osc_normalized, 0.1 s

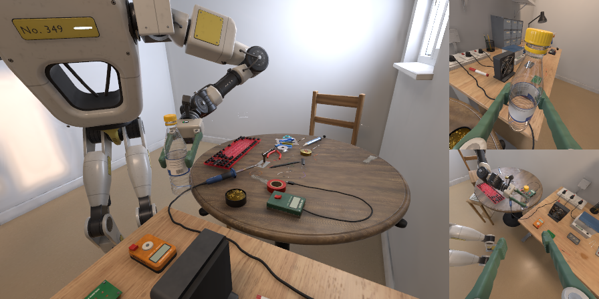R 422 -85 424, 5 68 -73, 97 13 19, 81. L 452 280 173, 87 -34 -34, -37 -93 -1, 54. Camera 992 287 415, -90 21 -39, 25 96 -7

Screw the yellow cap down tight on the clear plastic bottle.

[0.003, 0.019, -0.069, -0.109, -0.095, 0.145, 0.16, -0.007, -0.152, 0.000, 0.001, -0.006, -0.097, 0.18]
